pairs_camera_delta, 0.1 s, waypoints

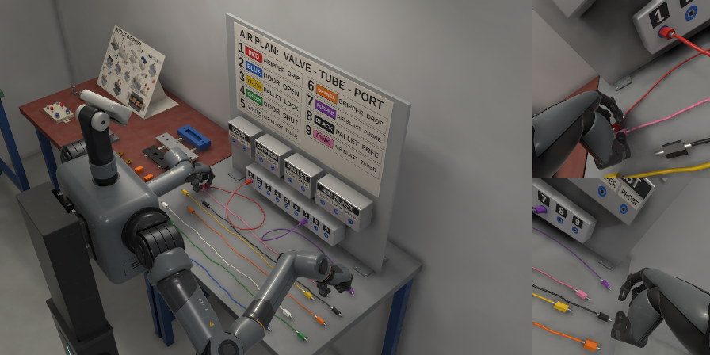R 198 335 1753, -1 76 65, 83 -35 43, 9, tips 18 28 107, 26 64 109, 6 44 75, -13 40 67. L -241 39 2260, 1 78 63, -56 53 -64, 4, tips 18 -32 106, 25 -60 108, 6 -44 74, -13 -40 66. Base. Camera 1485, 0 -77 -63

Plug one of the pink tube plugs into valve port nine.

R: position x=+0 y=+0 z=+0 rotation rx=-0.2 ry=+0.2 rz=-0.5 grip=+1 thumb thumb_x=+0 thumb_y=+0 thumb_z=+0 index index_x=+0 index_y=+0 index_z=+0 middle middle_x=+0 middle_y=+0 middle_z=+0 ring ring_x=+0 ring_y=+0 ring_z=+0 | L: position x=+3 y=+13 z=+7 rotation rx=+0.0 ry=+0.3 rz=-0.2 grip=+2 thumb thumb_x=-1 thumb_y=+1 thumb_z=+1 index index_x=+0 index_y=-2 index_z=+1 middle middle_x=+0 middle_y=+0 middle_z=+1 ring ring_x=+0 ring_y=+0 ring_z=+1 | base forward=+0 left=+0 turn_left=+0.0
